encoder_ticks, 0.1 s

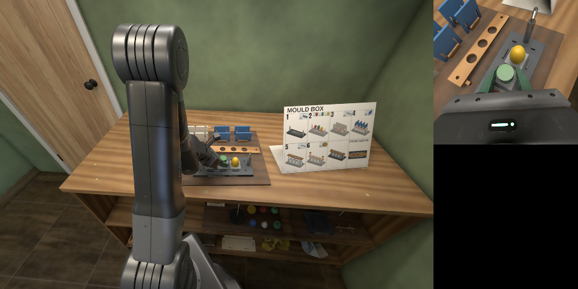R joints 41 36 123 -104 33 -31, 328 -374 904, -3 -68 -73, -100 4 1, 44. Torso joints 441. Base. Head -34 42. Camera -100 -49 1489, 61 -42 -67, -57 -82 0
2520,2455,3449,862,2428,1694,44,441,0,0,2048,1656,2525

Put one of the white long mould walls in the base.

2519,2449,3449,872,2427,1683,44,441,0,0,2048,1656,2525
